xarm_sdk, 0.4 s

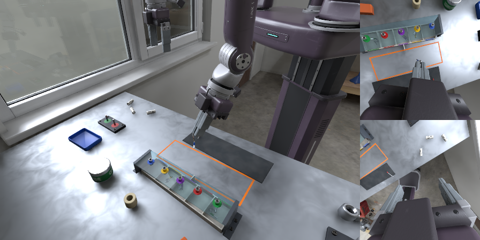R 463 -145 292, 1 0 -100, 29 -96 0, 94. L 422 188 128, 41 0 -91, 23 -97 10, 3. Camera 568 603 484, -18 -79 -58, -97 25 -4
right.set_servo_cartesian([462.6, -144.6, 291.6, 179.9, -0.5, 16.9])
right.set_gripper_position(850)
left.set_servo_cartesian([422.1, 188.3, 127.6, 173.9, -23.3, 15.9])
left.set_gripper_position(23)

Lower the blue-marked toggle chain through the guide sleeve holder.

right.set_servo_cartesian([462.7, -144.5, 291.5, 179.9, -0.5, 16.9])
left.set_servo_cartesian([507.8, 188.4, 132.3, 176.1, -32.6, 7.9])
left.set_gripper_position(54)
